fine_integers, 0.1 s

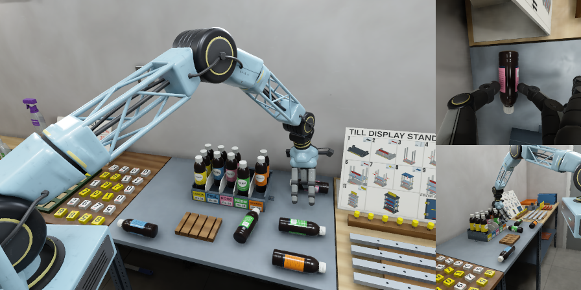R 712 -639 58, 15 -23 -96, -93 30 -22, 34, tips 0 -29 176, 30 124 157, 0 28 178, -30 125 157. Base. Camera -228 -406 717, 88 11 -47, 9 -99 -6
71215,-63883,5769,18035,-25217,4359,3387,0,-2867,17604,3034,12449,15697,0,2850,17787,-3034,12496,15678,0,0,0

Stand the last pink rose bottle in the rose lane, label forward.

72178,-62267,7790,18319,-25034,1957,3371,0,-2931,17605,3034,12393,15737,0,2863,17781,-3034,12491,15683,-1,-1,2
